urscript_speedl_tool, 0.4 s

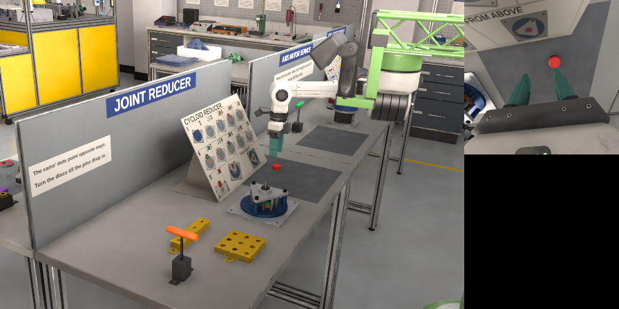R 193 631 1668, 0 100 0, 42 1 91, 48. Base. Camera 1570, 2 36 93, 100 -4 0

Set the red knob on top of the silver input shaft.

speedl(in_tool([0.001, 0.070, 0.064, -0.01, 0.00, -0.02]), a=5)
rq_move(125)
set_base([0.000, 0.000, 0.000])
